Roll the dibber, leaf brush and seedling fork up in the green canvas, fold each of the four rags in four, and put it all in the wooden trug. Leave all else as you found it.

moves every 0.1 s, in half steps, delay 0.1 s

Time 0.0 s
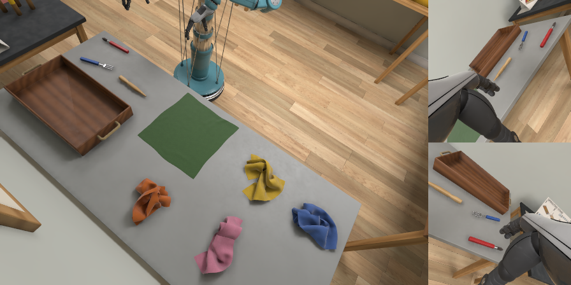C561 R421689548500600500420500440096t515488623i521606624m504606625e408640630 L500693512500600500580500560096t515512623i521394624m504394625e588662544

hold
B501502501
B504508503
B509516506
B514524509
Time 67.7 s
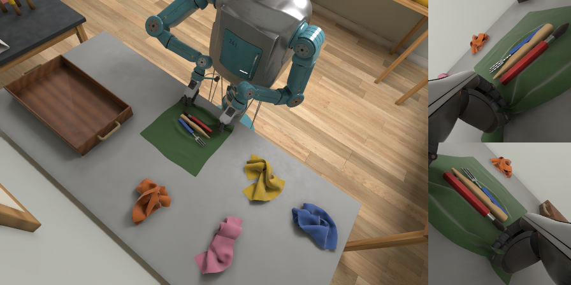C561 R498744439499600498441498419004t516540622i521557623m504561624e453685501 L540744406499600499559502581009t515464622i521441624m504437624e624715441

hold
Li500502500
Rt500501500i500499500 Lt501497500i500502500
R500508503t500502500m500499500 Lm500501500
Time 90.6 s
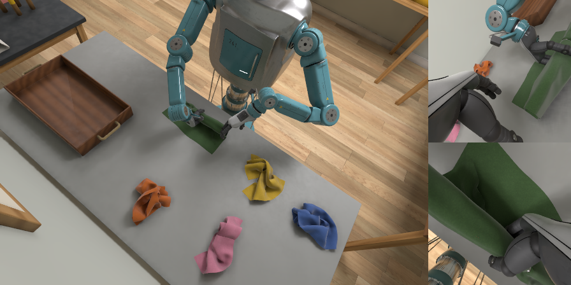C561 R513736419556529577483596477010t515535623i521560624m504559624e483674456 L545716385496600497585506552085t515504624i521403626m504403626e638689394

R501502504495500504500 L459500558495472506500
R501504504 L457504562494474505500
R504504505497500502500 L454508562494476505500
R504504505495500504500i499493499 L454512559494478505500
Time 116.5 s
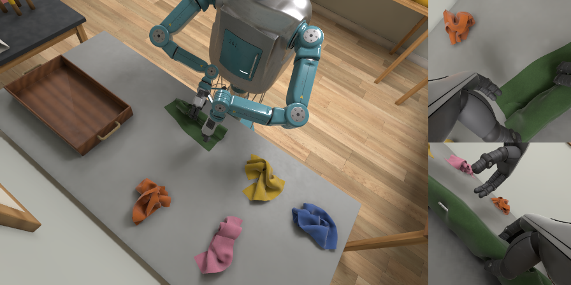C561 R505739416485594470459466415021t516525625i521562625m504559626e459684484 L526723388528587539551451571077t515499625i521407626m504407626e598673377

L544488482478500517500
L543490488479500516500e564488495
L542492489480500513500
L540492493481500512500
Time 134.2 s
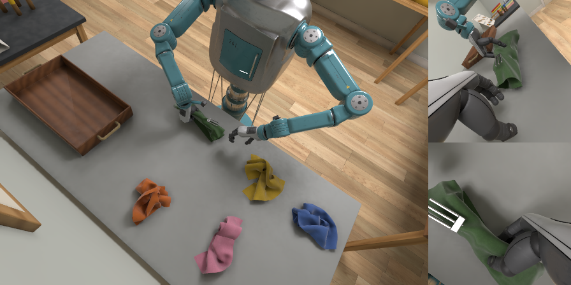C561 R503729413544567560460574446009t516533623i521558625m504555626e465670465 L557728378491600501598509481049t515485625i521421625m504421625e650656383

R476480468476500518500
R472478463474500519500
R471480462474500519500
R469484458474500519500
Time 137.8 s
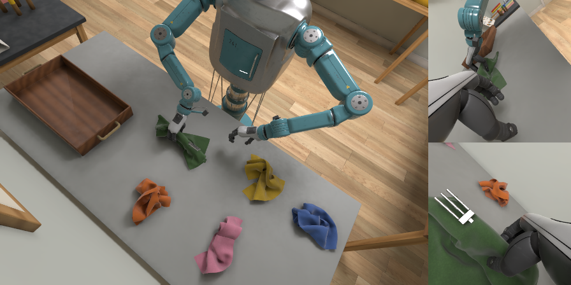C561 R484739383494599491442489420010t516531624i521556625m504556626e464674468 L557728378491600501598509481049t515485625i521421625m504421625e650656383

Rt500508498i500497499m500494498
Rt500509498i500496499
Rt500510498
hold
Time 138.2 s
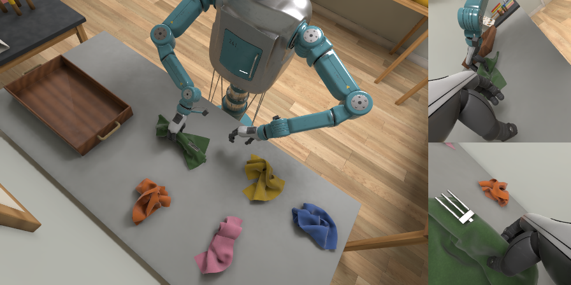C561 R484738383495599491441489420009t516531624i521556625m503555626e464673468 L557728378491600501598509481049t515485625i521421625m504421625e650656383

Rt500502499i500504500m501503499
Rt500487500i500518501m500518500
Rt499477500i500526501m501529499
Rt499476500i500524500
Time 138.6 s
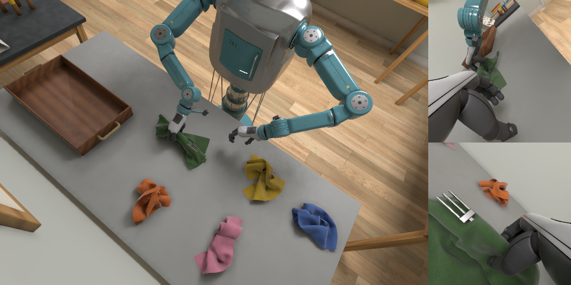C561 R484739383495599491441490420014t516531624i521561625m504559626e464674468 L557728378491600501598509481049t515485625i521421625m504421625e650656383

Rt500485500m501515499
Rt500494500
Ri500502500m500502500
hold
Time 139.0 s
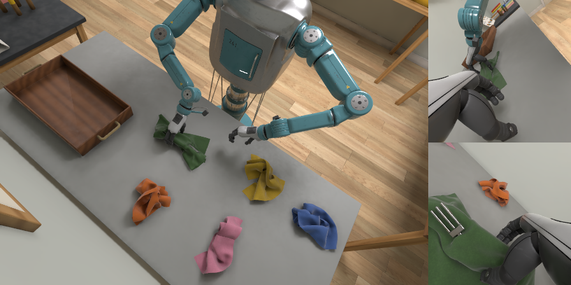C561 R483739383495599491441489420061t515508624i521584625m504585625e464674468 L557728378491600501598509481049t515485625i521421625m504421625e650656383

hold
hold
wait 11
R500498500
hold
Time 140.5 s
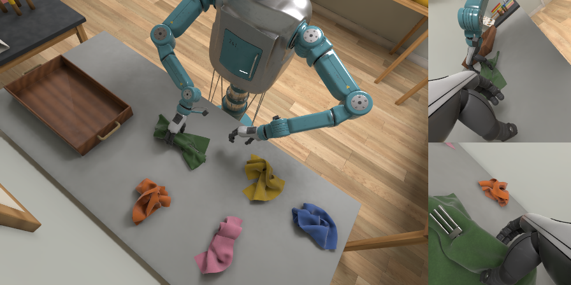C561 R484739383495599491441489420062t515508624i521585625m504585625e464674468 L557728378491600501598509481049t515485625i521421625m504421625e650656383

Rt500498500i500503500m500503500
R500494500502500499500t500496500i500504500m500504500
R498488501503500498500
R497472502506500495500
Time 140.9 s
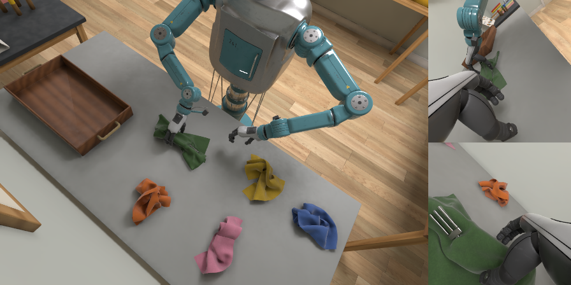C561 R484738383495600491441490420068t515506624i521588625m504588625e464673468 L557728378491600501598509481049t515485625i521421625m504421625e650656383

R498460504508500494500
R498450504510500493500
R496450508509500496500t500503500i500497500m500497500
R494456512508500497500t500502500i500498500m500499500
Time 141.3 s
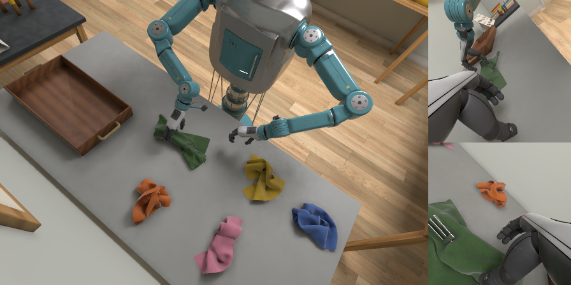C561 R483729384499600497441497419070t515504624i521589625m504589625e462669468 L557728378491600501598509481049t515485625i521421625m504421625e650656383

R492466519t501506500i500496500m500498500e480476510
R488472527t500503500i500497500m500497500
R482474536t500504500i500497500m500498500
R477476542t500501500i500499500m500498500
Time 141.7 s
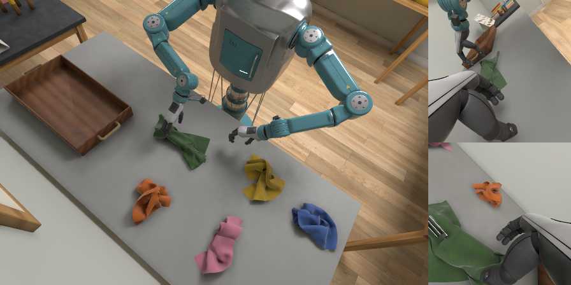C561 R481722389500600499441500419062t515509624i521585625m504586626e457664470 L557728378491600501598509481049t515485625i521421625m504421625e650656383

R473478548
R473482548
R473484548
R475486546e471484544
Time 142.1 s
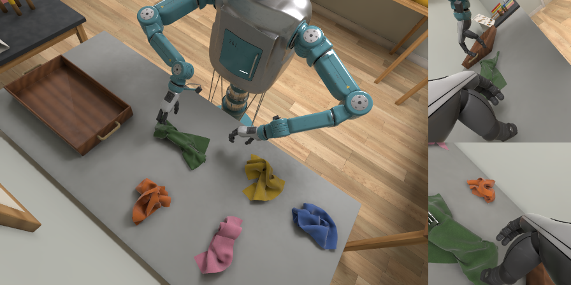C561 R476718398500600499441499419060t515510624i521584625m504585626e450662479 L557728378491600502598509481049t515485625i521421625m504421625e650656383

R477490542
R485494526
hold
hold
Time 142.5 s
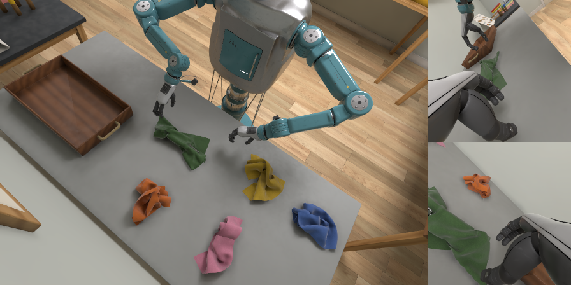C561 R472716405500600499441499419060t515510624i521584625m504585626e446660487 L557728378491600501598509481049t515485625i521421625m504421625e650656383

hold
hold
R495506504t500502500i500497500m500497500 L482500503500492500500
R489512508t500504500i500495500m500495500 L464500505500484497500
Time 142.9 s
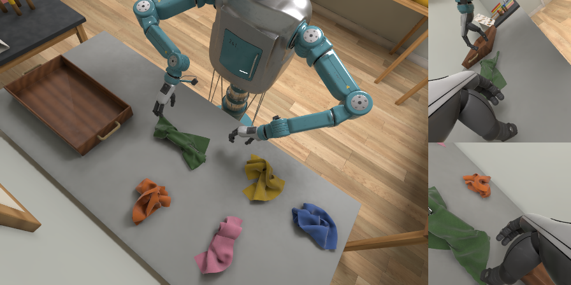C561 R472716405500600500441500419060t515510624i521584625m504585626e446660487 L557728378491600501598509481049t515485625i521421625m504421625e650656383

R486518511t500499500i500499500m500498500 L450500507500478497500
R484518512t500504500i500497500m500499500 L446500508500476497500
R483522510t500501500m500498500 L440500507500472497500
R483524510498500501500t500502500i500498500m500498500 L436500508500468497500
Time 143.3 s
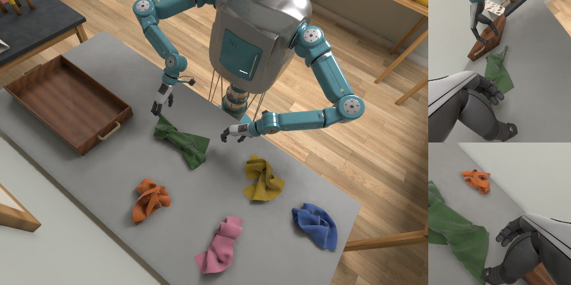C561 R469719407500600500441500419054t515512624i521581625m504582626e445661490 L547728380493600501600507497049t515485625i521421625m504421625e644659380

R484528512t500506500i500496500m500496500 L433498508500466497500
R486530511t500501500i500499500m500499500 L433498508499466498500
R488532507i500501500 L436500508499466498500
R492534506i500502500 L439506506500466497500
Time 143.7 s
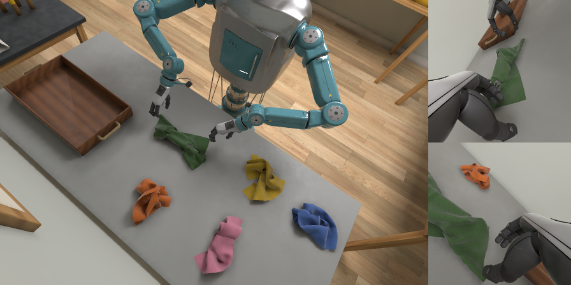C561 R465725410499600499441499419048t515516625i521578625m504579626e444664493 L533728381496600499598504520049t515485625i521421625m504421625e632667378

R494534505t500499500 L444518505500468497500
R495534504e502510503 L448530504499470498500
R497532502e503508500 L455538504499474498500
R496530501 L460542503500476500500
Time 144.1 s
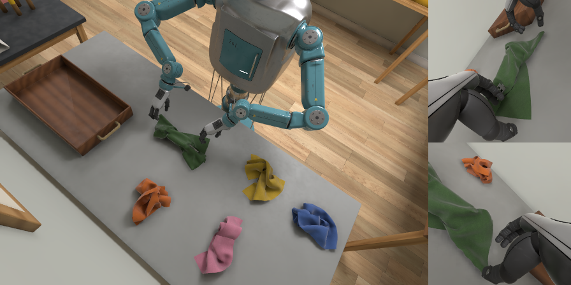C561 R464732410499600499441499419050t515514624i521579625m504579626e445667494 L522733382498600499591502542049t515485625i521421625m504421625e618675378

R498528501 L467542502500480500500
R498524501 L474536502500484500500e462522513
R500514500 L486522501499490498500
hold
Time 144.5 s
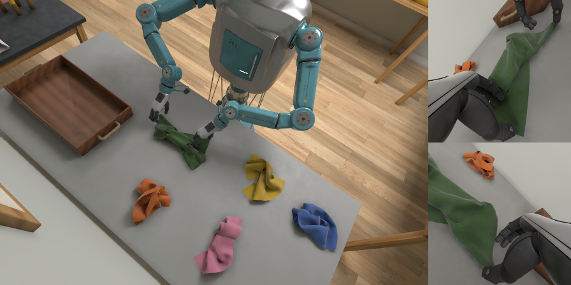C561 R463738411499600499441499419050t515514624i521579625m504579626e446669494 L516741382499600499584502554049t515485625i521421625m504421625e609682381

hold
R500500500 L500500500
hold
R500504500
R503510498
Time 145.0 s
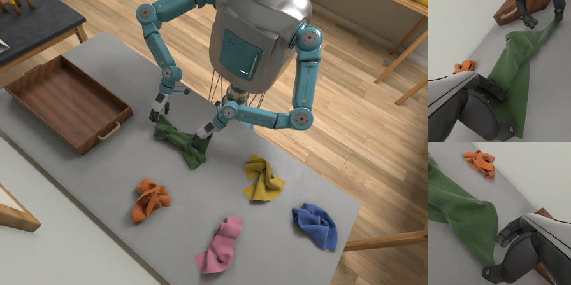C561 R463738411499600499441499419050t515514624i521579625m504579626e446669494 L515741382499600499584502554049t515485625i521421625m504421625e608682382

R505514496
R505516496
R503514498
hold
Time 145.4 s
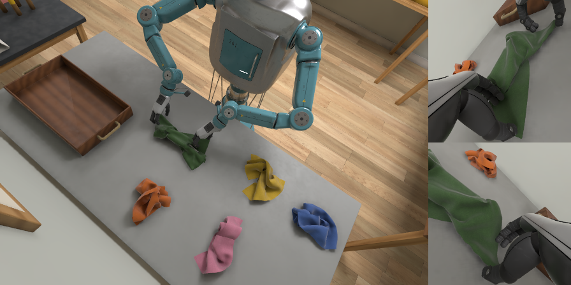C561 R464741410499600499441499419050t515514624i521579625m504579626e447671493 L515741382499600499584502554049t515485625i521421625m504421625e608682382

hold
hold
R500502500
R500504500 L500504500
R500506500 L500508500
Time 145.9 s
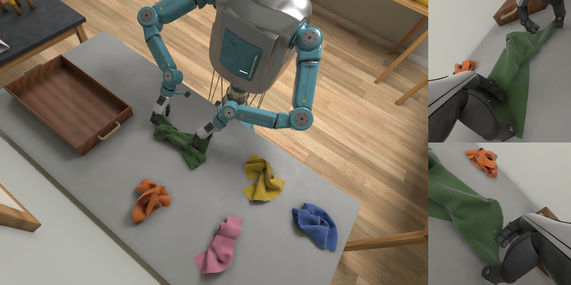C561 R464742410499600499441499419050t515514624i521579625m504579626e447671493 L515741382499600499584502554049t515485625i521421625m504421625e608682382

R500508500 L500510500
R500508500 L500508500
R500508500 L500508500
R500508500 L500508500
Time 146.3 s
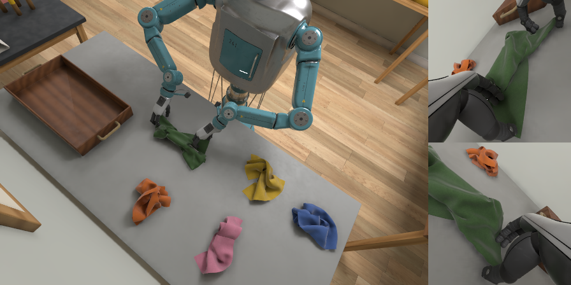C561 R464743410499600499441499419050t515514624i521579625m504579626e448672493 L515743382499600499584502554049t515485625i521421625m504421625e608683382

R501508502 L500508500
R501508502500500500500 L500510500
hold
Rt500502500i500499500m500499500 Lt500498500i500501500
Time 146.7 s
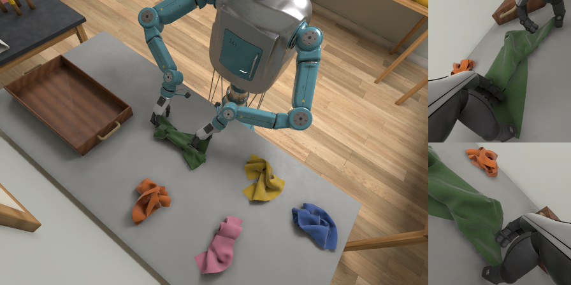C561 R464743410499600498441498419050t515514624i521579625m504579626e448672493 L515743382499600499584502554050t515486624i521421625m504421625e608683383

Rt501506500i500496500m500498500 Lt501494500i500504500m500502500
Rt501510499i500494500m500496499 Lt501490499i500506499m500503499
Rt501512499i500493500m500496499 Lt501488499i500507499m500504499
Rt501511498i500493499m500496499 L500508497t501488498m500504499
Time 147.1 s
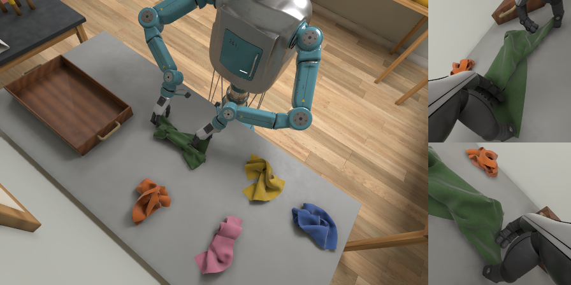C561 R465743410499600498441498419043t515519624i521576625m504576625e448673493 L515743383499600499584501554045t514484624i521426625m504423625e607683382

Rt499495500i501501500m500501500 Lt501500501i500497501m500500501
Rt499497501i500499500m500501501 Lt501502501i500498501m500499501
R500508503t500501500i500497500m500499500 Lt500499500i500501500m500500501
R500510503t500508500i500494500m500497500 Lt501494499i500507499m500503499
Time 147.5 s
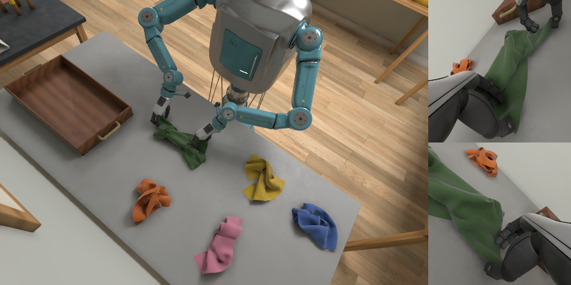C561 R464743410499600498441498419038t515522624i521574625m504576625e448673493 L515743382499600499584501554039t515479624i521426625m504424625e607683382

Rt501509498i500494499 Lt501492499i500507499m500504499
Rt500509498i500494499m500497499 Lt501491499i500506499
R500508503t500507499i500495500m500497500 Lt501492499m500503500
R501508502t500503500i500496500 Lt501493499i500503500m500503500
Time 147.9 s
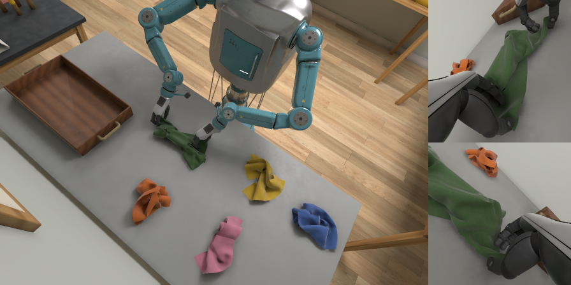C561 R464743410499600498441497419025t516531622i521569624m505572624e448673493 L515744382499600499584501554028t515474623i521433624m504428624e607683383

R499502498500500500500 L500500500500500500500t500494499i500503500m500503500
Rt500502500i500496500m500497500
L499500498t500496500i500503500m500503500
Rt500503500i500497500m500497500 Lt500497500i500503500m500503500
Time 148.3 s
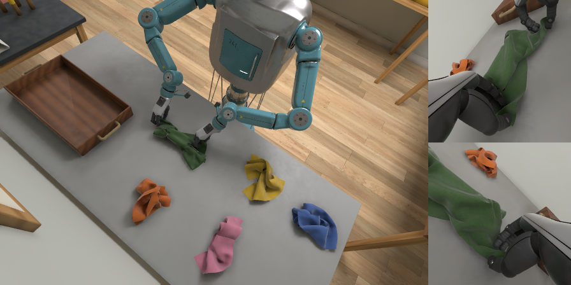C561 R464743409499600497441497419019t516533623i521565625m505569625e448673493 L515744382499600499584501554018t516467622i521437624m504431624e608684382

Rt500503500i500496500m500497500 Lt500497500m500503500
Rt500501500i500498500 Lt499508502i500495501m500500501
R501502502 Lt499512502i500490501m500496501
Rt500498501
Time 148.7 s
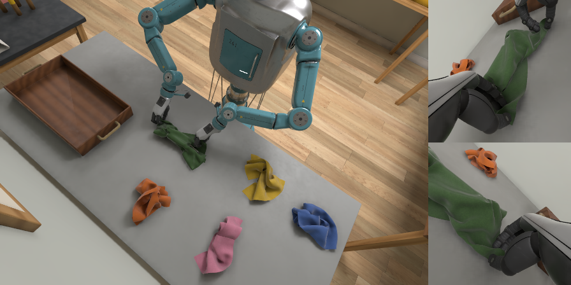C561 R464743409499600497441497419013t516536623i521562625m505566625e448673493 L515743382499600499584501554018t515468623i521436625m504433625e608684383

Rt499497501 Lt500509500m500496500
Ri500501500 Lt500507500
hold
Rt500498500 Lt500504501
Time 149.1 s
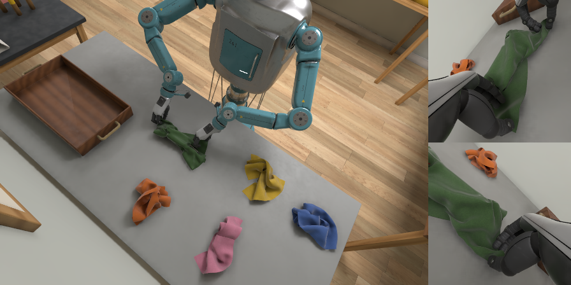C561 R464743409499600497441497419016t515533623i521563625m505565625e448673493 L515743382499600499584501554034t515478624i521429625m504429625e608683382

Rt500498501
Rt500501500i500499500
Rt500506499i500496500m500498500 Lt501501500
Rt501509497i500494498m500497499 Lt501501500
Rm500497499 Lt501500500
Rt501506499i500496499m500497500
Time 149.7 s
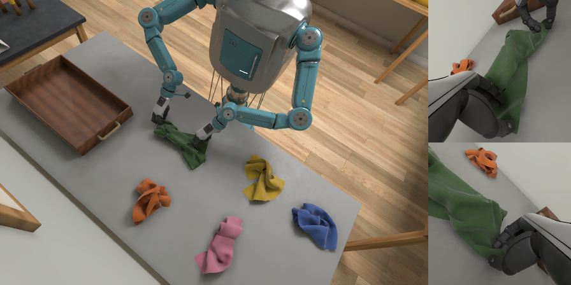C561 R464743409499600498441497419010t516537623i521560624m505564625e448673493 L515743382499600499584501554035t515479624i521429625m504429625e607683382

Rm500498500
Rt500502500 Lt501499500
Rt500503499i500497499m500498499
hold
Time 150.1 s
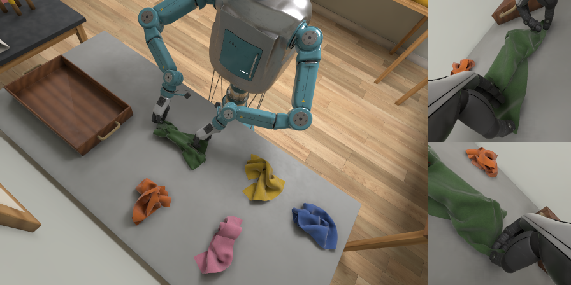C561 R464743410499600498441497419003t516541622i521557624m505561624e448673493 L515743382499600499584501554035t515479624i521429625m504429625e607683382

Rt500503499
Ri500497500 Lt501498500
hold
Rm500499500 Lt501498501
Rm500498500
hold
Rt500504499i500497499 Lt501498500
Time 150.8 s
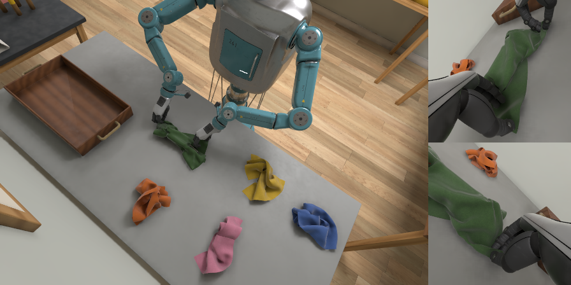C561 R464743409499600498441497419001t516542622i521556624m505559624e448673493 L515743382499600499584501554034t515478625i521429625m504429625e608683382

hold
hold
Ri499496499m500498500 Lt501498499
hold
Rt500504499
Rt501505499
hold
Ri500495498 Lt500499500
Rt501505498m500498499
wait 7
Lt500500499
Lt499500500
Lt499500500
hold
Lt500500501
hold
hold
hold
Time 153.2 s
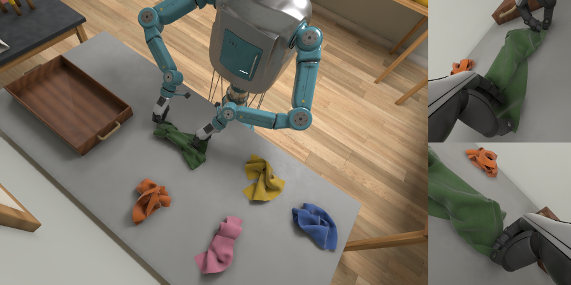C561 R464743409499600498441497419000t516542622i521556624m505558624e448673493 L515743382499600499584501554033t515477625i521429625m504429625e607683382

Lt500500499
hold
Lt500501499
hold
hold
hold
Lt500500501
hold
hold
hold
Lt500501500
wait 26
Lt500502500
L500504500
hold
hold
L500506500t500501500
Lt500496500i500502500m500501500
Lt501490498i500505499m500503499
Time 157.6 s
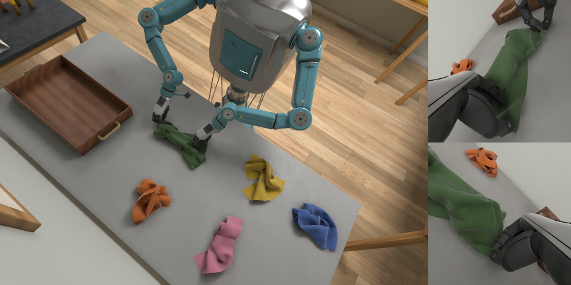C561 R464743410499600498441497419000t516542622i521556624m505558624e448673493 L515743382499600499584501554034t515478624i521429625m504429625e607683382

L500504500t501485497i499509498m500505499
Lt501484497i499509498m500505499
Lm500504499
L500502500t500494499i500505500m500504500
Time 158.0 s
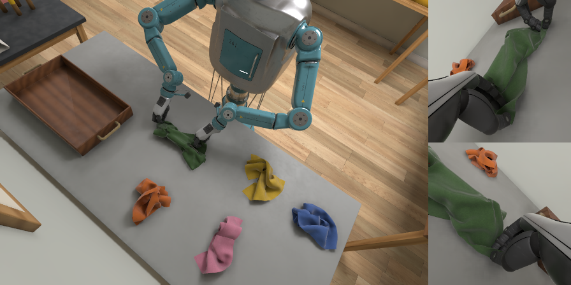C561 R464743409499600498441497419000t516542622i521556624m505558624e448673493 L515744382499600499584501554013t516464622i520438623m504434624e607684383

L500504500t500496499i500504500m500504500
Lm500504500
Lt500500501i500501500
Lt500503502i500499501m500501501
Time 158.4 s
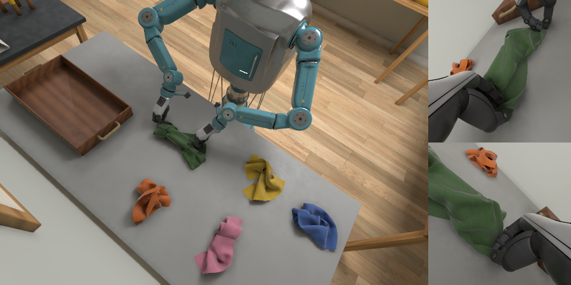C561 R464743409499600498441497419000t516542622i521556624m505558624e448673493 L515744382499600499584502554004t516459621i520442623m504438624e607684383

Lt500505502i500498501
L501506502i501497501
Lt499504501
L503506500
Lt499505502i500497501m500499501
L500504500t499501502i500500501m500503501
hold
Lt500500502m500504501
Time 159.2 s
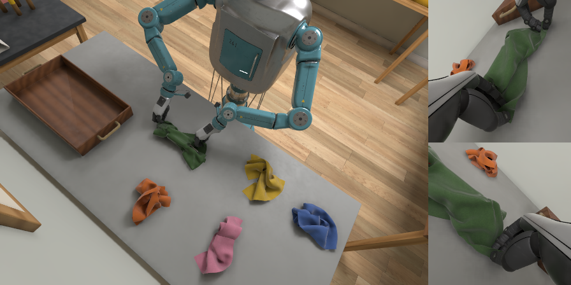C561 R464743409499600498441497419000t516542622i521556624m505558624e448673493 L515744382499600499584502554007t515463623i521440625m504440625e607684383

Lt500498501i500503501m500504500
Lt500497500m500505500
L502506499t500496500i500504500m500505500
L502506499t500495500i500506500m500505500
